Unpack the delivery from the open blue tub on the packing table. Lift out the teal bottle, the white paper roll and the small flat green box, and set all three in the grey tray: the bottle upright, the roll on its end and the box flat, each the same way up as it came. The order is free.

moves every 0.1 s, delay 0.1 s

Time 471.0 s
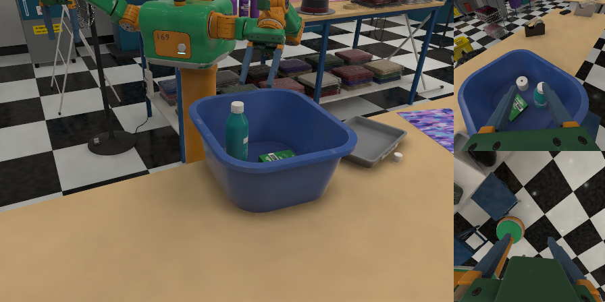C531 R381579548500600501405499532080e378544593 L523581466476562426405500531055e552572550

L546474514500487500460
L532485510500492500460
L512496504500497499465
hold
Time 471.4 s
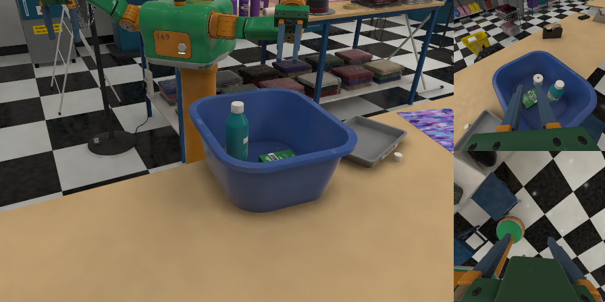C531 R381579548500600501405499531080e378544593 L540570472486562423402499517014e553570552

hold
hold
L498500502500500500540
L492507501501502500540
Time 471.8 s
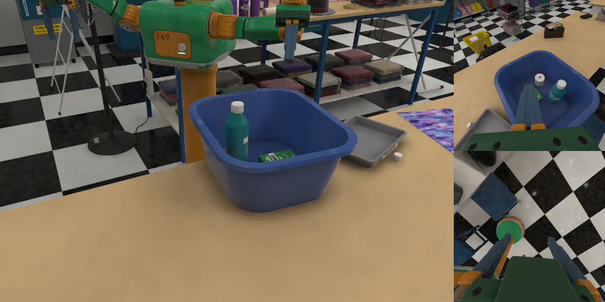C531 R381579548499600501405499531080e378544593 L540571472487563423401500516000e553570552

L484515500501504500540
L476522500502506500540
L470527500502508499527
L465532499503510499500
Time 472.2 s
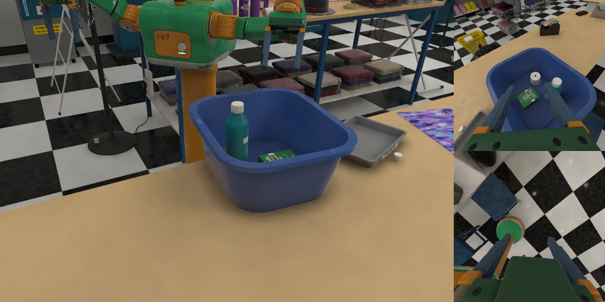C531 R381579548499600501405499532080e378544593 L534577471484564425402500521074e554572553

L462536499503510500500
L464539496503509500500
L469539492503508500500
L476537490502506500500
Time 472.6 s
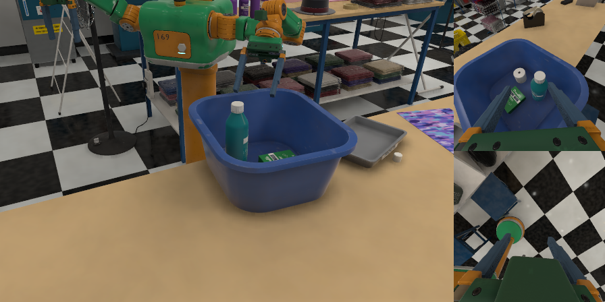C531 R381579548499600501405499531080e378544593 L519592469475567430406500534080e554574552

L484534489
L489529489500502500500
L493523490
L495517492
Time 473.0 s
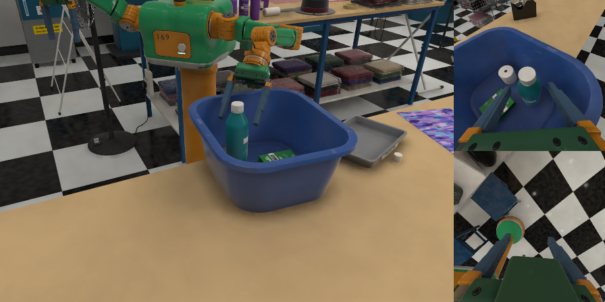C531 R381579548499600501405499531080e378544593 L511607464472569433408500539080e551577548

L497512494
L499506497
hold
hold
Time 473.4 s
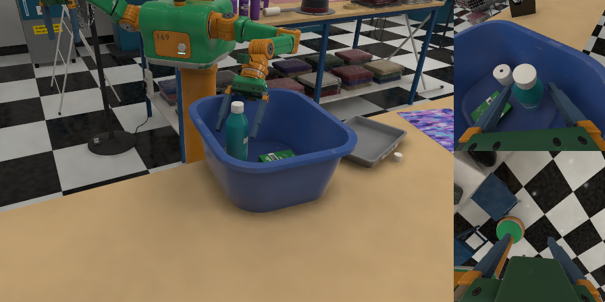C531 R381579548499600501405499531080e378544593 L510613461471569433408500539080e550578546

L500499501500500500460
L500499501500500500460
L499499501500500500460
L499500502500500500460
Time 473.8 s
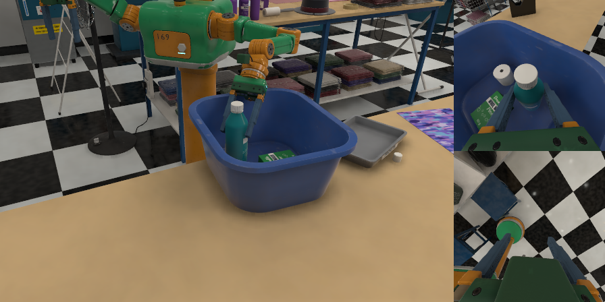C531 R381579548500600501405499532080e378544593 L510613461471569433408500539054e550578546

L500498502500500500490
L502490502500499500490
L504479502499498500490
L509470505499496500500
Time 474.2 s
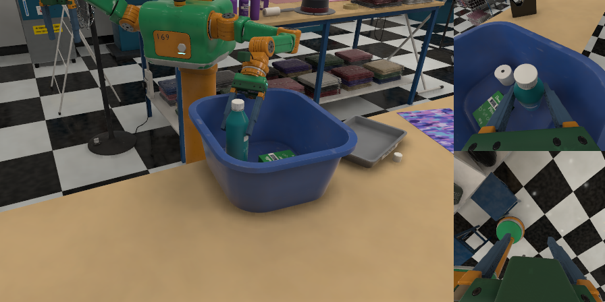C531 R381579548499600501405499531080e378544593 L510611461472569433408500538054e550578546

L516464507499494500500
L523460509499493500500
L529458510499491500500
L533459511499489500500
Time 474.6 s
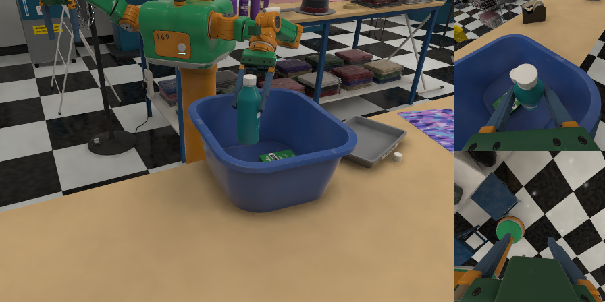C531 R381579548499600501405499531080e378544593 L519595464478569431405500530054e551575548

L536462511500488500500
L540465512499488500500
L542468512499488500500
L545472513499488500500
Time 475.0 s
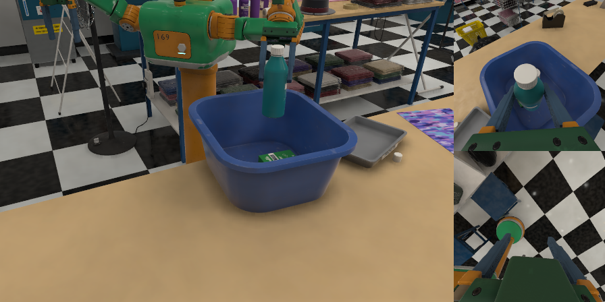C531 R381579548500600501405499531080e378544593 L535580469490569428401500514054e552572549

L547477514499488499500
L550484514499487499500
L551491514500487500500
L552500514500487499500
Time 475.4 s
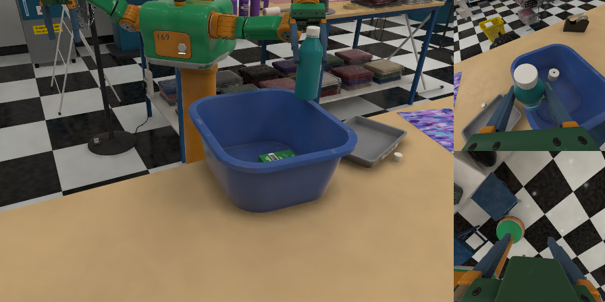C531 R381579548500600501405499531080e378544593 L556572474502569427400499496054e552569551

L551507514499488499500
L550513513499488499500
L548519513500488499500
L545524513500488499500
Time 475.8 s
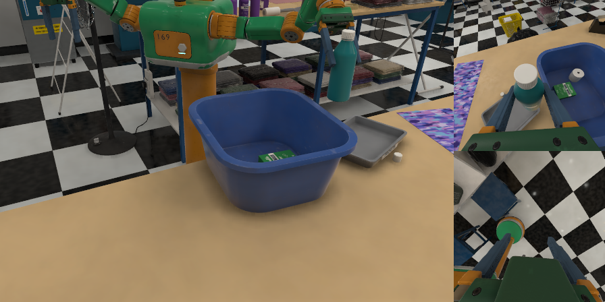C531 R381579548500600501405499531080e378544593 L578576480515568429402500479054e555571555

L544527513500489500500
L542529513500489500500
L539530513500489499500
L534528513501490499500
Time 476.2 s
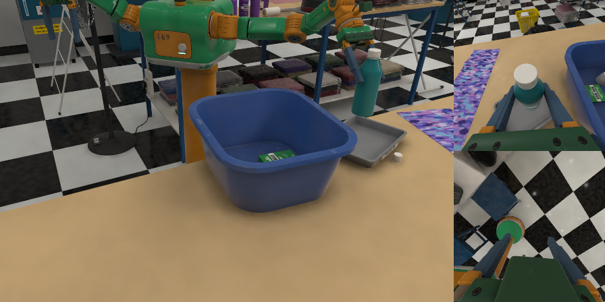C531 R381579548500600501405499531080e378544593 L597589484526568432407499463054e558573562

L530526512501491499500e502505503
L525522509500492499500e501505500
L520519508500493500500
L514515507500495500500
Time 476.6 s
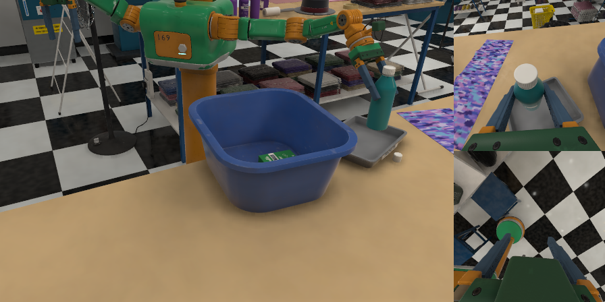C531 R381579548500600501405499531080e378545593 L610600488535568436412500452054e559575565

L509511506500497499500
L504505504
hold
hold
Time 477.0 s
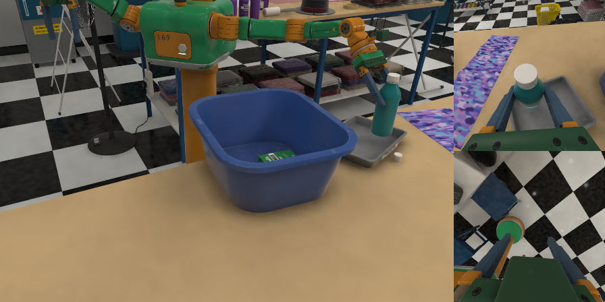C531 R381579548499600501405499532080e378545593 L614605489538568437414500449054e559576565

L499498502
hold
L498503502
L496511501500499500500
L495515502
L496515503
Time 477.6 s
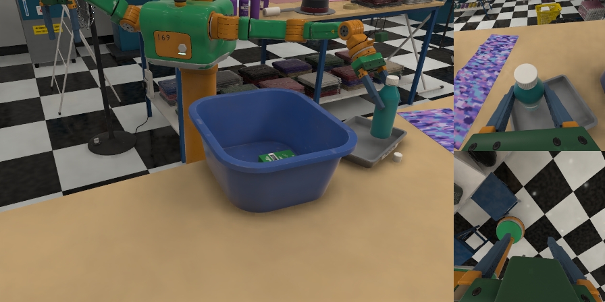C531 R381579548499600501405499531080e378545593 L613607489538568438415500448054e559576566

L497511502
L498507502
L498504502
hold
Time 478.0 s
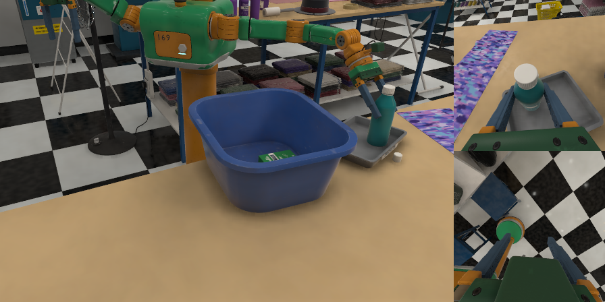C531 R381579548499600501405499531080e378545593 L613613489538568438415500448054e560577568

hold
hold
L500502500501500500522
hold
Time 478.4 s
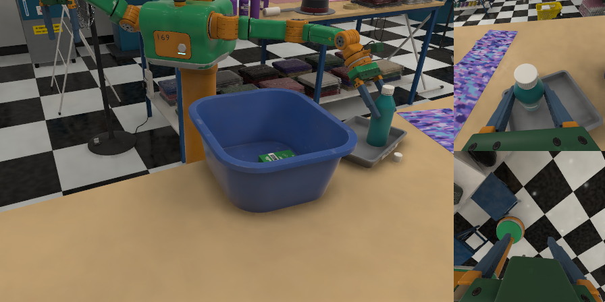C531 R381579548500600501405499531080e378544592 L612613489538568438415500448054e560577568

L500501501500500500500
hold
L499497501
L501489497498501499500
